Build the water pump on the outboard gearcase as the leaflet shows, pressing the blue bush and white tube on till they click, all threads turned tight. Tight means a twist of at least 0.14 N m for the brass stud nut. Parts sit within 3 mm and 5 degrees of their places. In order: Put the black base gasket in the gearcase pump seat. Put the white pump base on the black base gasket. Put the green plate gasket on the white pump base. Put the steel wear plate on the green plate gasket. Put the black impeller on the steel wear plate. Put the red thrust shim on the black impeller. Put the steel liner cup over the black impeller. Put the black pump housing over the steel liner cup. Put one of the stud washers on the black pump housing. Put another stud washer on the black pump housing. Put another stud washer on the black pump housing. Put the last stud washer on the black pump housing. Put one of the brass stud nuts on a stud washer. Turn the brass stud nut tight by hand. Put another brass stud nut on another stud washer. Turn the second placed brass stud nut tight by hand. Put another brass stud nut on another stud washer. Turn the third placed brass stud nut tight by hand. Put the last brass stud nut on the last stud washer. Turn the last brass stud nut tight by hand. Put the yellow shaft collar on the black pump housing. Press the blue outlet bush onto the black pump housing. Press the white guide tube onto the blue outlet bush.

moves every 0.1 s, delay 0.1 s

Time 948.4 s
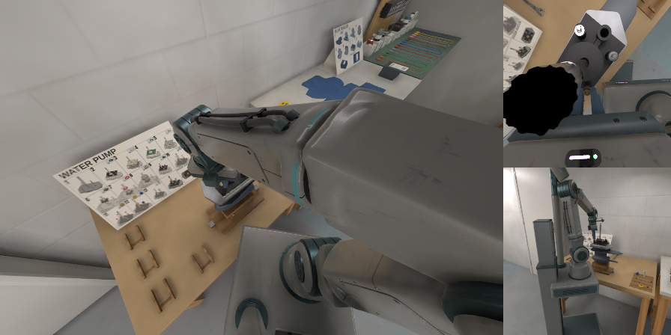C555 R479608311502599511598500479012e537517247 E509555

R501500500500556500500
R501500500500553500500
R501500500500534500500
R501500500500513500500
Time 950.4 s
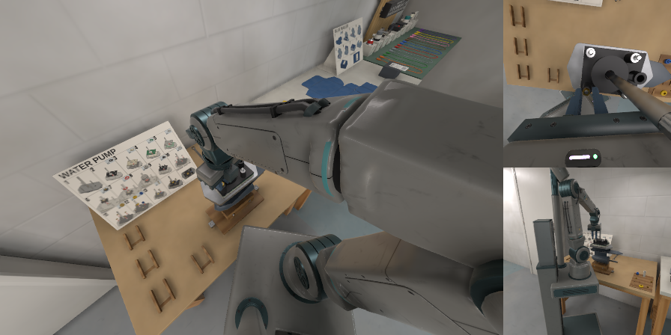C555 R480608311491599506557500582019e542517248 E509555

R500500500500502500490
R500500500500512500500
R500500500500522500500
R500500500500527500500
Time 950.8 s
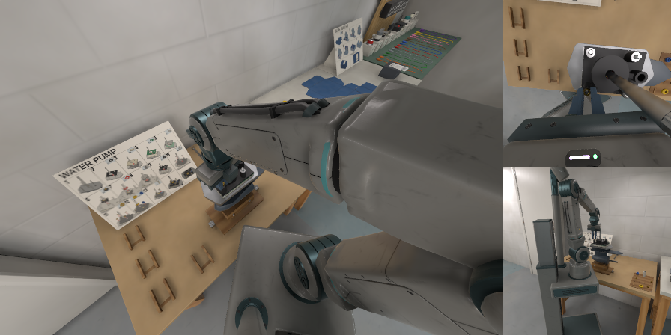C555 R480608311491599507563500578012e542517248 E509555

R500500500500531500500
R500500500500541500500
R500500500500551500500
R500500500500556500500
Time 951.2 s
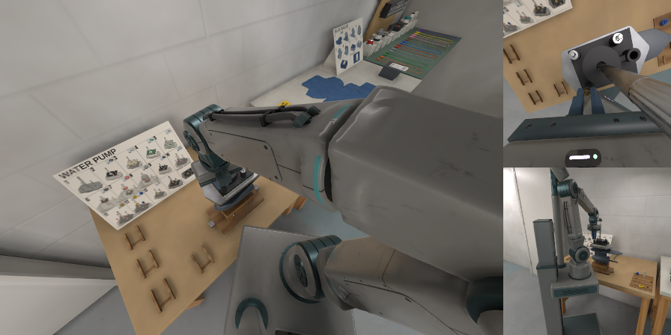C555 R479608310495599510592500540012e540517247 E509555

R500500500500557500500
R500500500500557500500
R500500500500558500500
R500500500500558501500e492499509
